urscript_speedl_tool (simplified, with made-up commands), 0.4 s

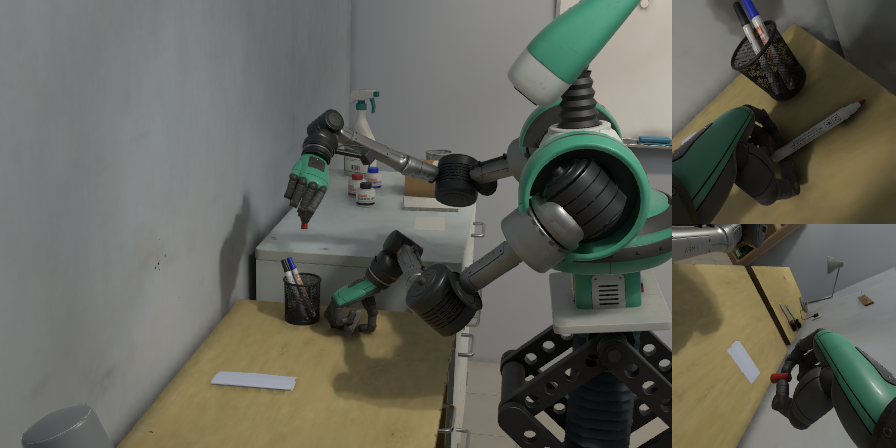R -60 501 1782, -35 92 -19, 11 -16 -98, 1, tips 17 34 107, 19 55 108, 6 45 63, -10 43 56, -22 42 50. L 42 754 1849, 0 100 0, 98 0 -20, 16, tips 17 -25 106, 17 -69 107, 6 -43 74, -10 -40 66, -21 -39 60. Camera 753, 0 27 96, 100 -1 0

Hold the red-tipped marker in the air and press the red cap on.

right: speedl(in_tool([0.000, 0.000, 0.000, 0.00, 0.00, 0.00]), a=5)
right: rq_move(255)
right: set_thumb([0.000, 0.000, 0.000])
right: set_index([0.000, 0.000, 0.000])
right: set_middle([0.000, 0.000, 0.000])
right: set_ring([0.000, 0.000, 0.000])
right: set_little([0.000, 0.000, 0.000])
left: speedl(in_tool([-0.002, 0.000, 0.005, 0.00, 0.00, 0.00]), a=5)
left: rq_move(213)
left: set_thumb([0.000, 0.000, 0.000])
left: set_index([0.000, 0.000, 0.000])
left: set_middle([0.000, 0.000, 0.000])
left: set_ring([0.000, 0.000, 0.000])
left: set_little([0.000, 0.000, 0.000])
